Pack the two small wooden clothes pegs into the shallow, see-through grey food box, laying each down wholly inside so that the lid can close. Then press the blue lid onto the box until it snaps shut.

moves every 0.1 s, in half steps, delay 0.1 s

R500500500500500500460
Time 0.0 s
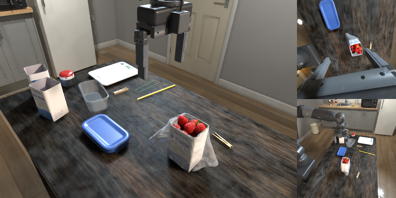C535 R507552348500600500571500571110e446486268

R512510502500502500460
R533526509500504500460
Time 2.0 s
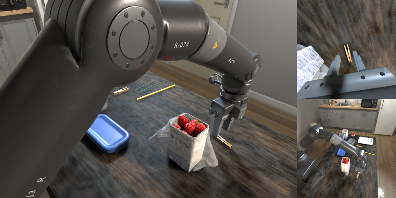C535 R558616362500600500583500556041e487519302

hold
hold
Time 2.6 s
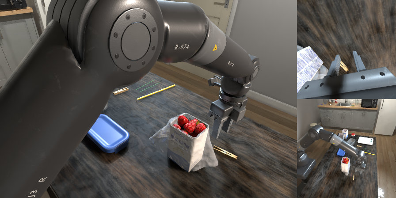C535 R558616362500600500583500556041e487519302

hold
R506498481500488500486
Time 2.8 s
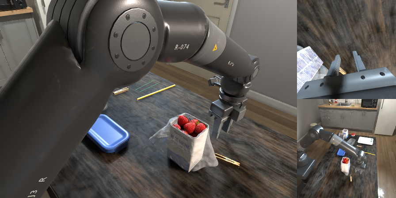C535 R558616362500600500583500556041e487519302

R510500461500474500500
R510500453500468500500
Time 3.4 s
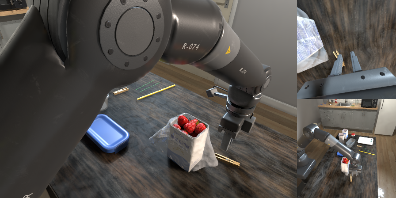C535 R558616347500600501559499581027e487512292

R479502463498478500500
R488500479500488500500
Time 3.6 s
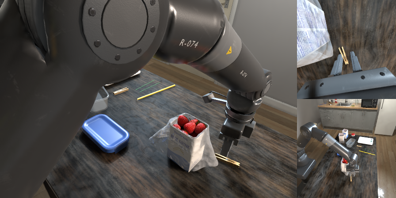C535 R556617343500600500551500586027e486509290

hold
hold
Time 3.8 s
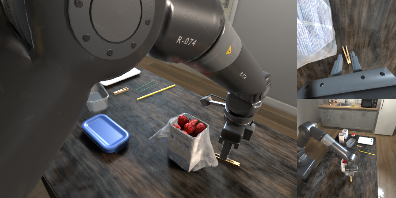C535 R555617342500600500550500587027e485509289

hold
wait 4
R498516500
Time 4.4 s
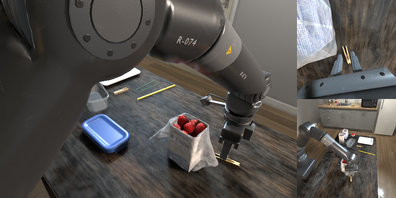C535 R555617342500600500550500587027e485509289

R498532500500500500485
R500530500
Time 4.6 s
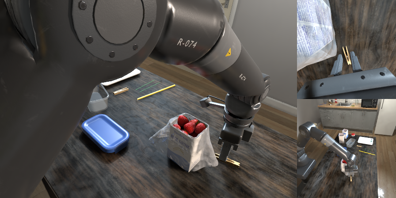C535 R555620342500600500550500587027e486510290

R500518500
R500508500
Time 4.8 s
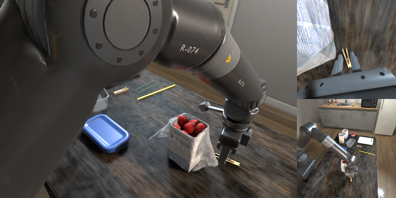C535 R555622342500600500550500587015e487511290

hold
hold
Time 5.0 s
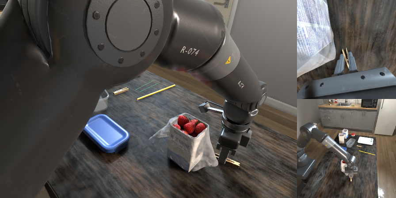C535 R555623342500600500550500587013e487511290

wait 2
R500472500
R500440500
R500416502500502500500
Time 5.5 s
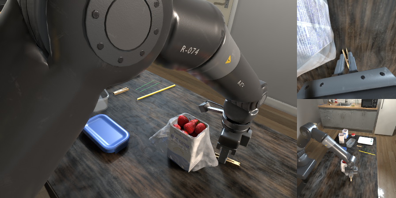C535 R555618342500600500550500587013e485509289

R494410507
R471428531500506500500
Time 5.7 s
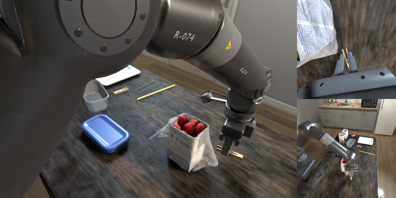C535 R555609343500600500551500586013e482506287

R450456557500512500500
R436480573500516502500
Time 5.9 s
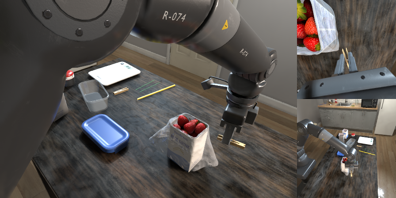C535 R551602347500600500553500585013e478504288

R431492576500518502500
R427498577500518500500
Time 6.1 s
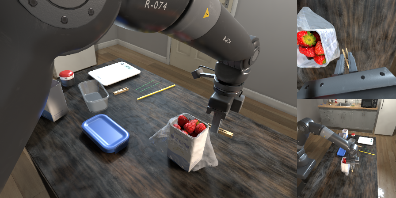C535 R544600355500600500559500581013e475504292

R425498575500518500500e474502527
R422498570500516500500
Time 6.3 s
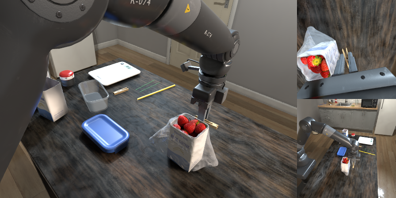C535 R536600364500600500564500577013e472505295

R419500565500516500500
R416498562500518500500
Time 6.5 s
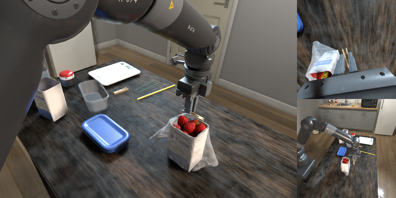C535 R527600371500600500569500573013e469505298

R415498558500518500500
R411498553500518500500
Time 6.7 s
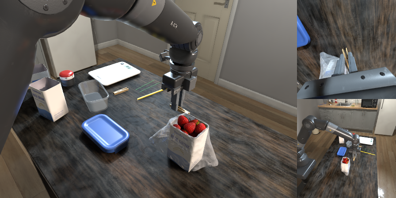C535 R518600378500600500574500568013e464505301

R408498551502518500500
R406498548502518502500
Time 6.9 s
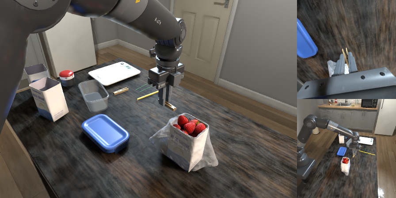C535 R508600384500600500578500562013e460504303

R405498546500518502500
R405498544500516500500
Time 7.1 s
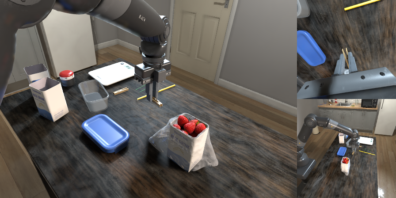C535 R498600389500600500582500557013e456504305

R404498541500516500500
R404498541500518500500
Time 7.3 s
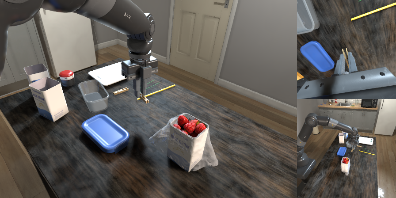C535 R488599394500600500586500551013e451505307

R403498543500518500500
R405498544500518500500
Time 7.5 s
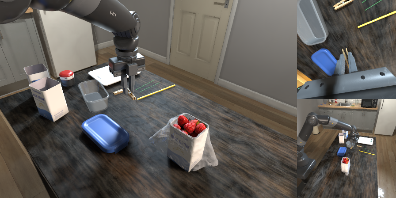C535 R477599398500600500589500545013e447505309

R408498542500518500500
R410498539500516502500
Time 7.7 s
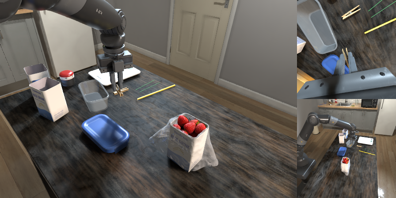C535 R467599403500600500592500539013e442507312

R417500536500514502500
R437506530502512500500
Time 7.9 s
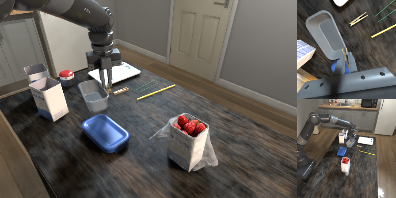C535 R457599407500600500594500533013e439508315

R455514519500508500500
R478508510
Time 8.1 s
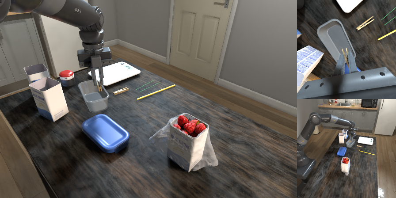C535 R451600410500600500596500529013e436510316

hold
hold
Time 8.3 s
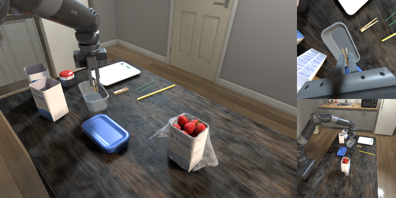C535 R449601411500600500596500529013e436510317

hold
R500522500
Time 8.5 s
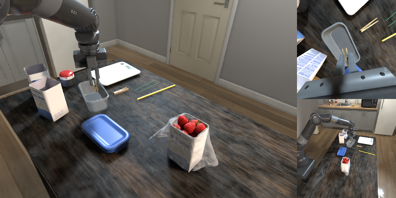C535 R449601411500600500596500529013e436510317

R500544502500502500500
R500558502
